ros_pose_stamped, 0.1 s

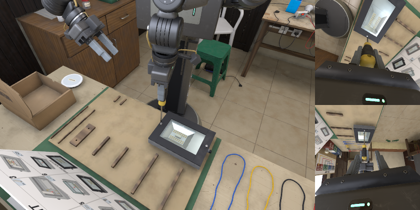R 463 -138 306, 7 72 -70, -99 -4 -14, 44. L 505 54 227, 0 0 -100, 100 2 0, 32. Base. Camera 938 155 651, -65 -18 -74, -29 96 3
right_pose: {position: {x: 0.4633, y: -0.1379, z: 0.3065}, orientation: {x: -0.683, y: 0.618, z: 0.232, w: 0.314}}
right_gripper: {position: 0.0437}
left_pose: {position: {x: 0.5050, y: 0.0542, z: 0.2266}, orientation: {x: -0.699, y: -0.715, z: -0.001, w: 0.001}}
left_gripper: {position: 0.0316}
base: {forward: 0.0000, left: 0.0000, turn_left: 0.000}

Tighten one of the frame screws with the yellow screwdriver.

right_pose: {position: {x: 0.4628, y: -0.1376, z: 0.3069}, orientation: {x: -0.683, y: 0.618, z: 0.232, w: 0.314}}
left_pose: {position: {x: 0.5046, y: 0.0549, z: 0.2224}, orientation: {x: -0.699, y: -0.715, z: -0.001, w: -0.002}}
left_gripper: {position: 0.0004}
base: {forward: 0.0001, left: 0.0000, turn_left: 0.000}
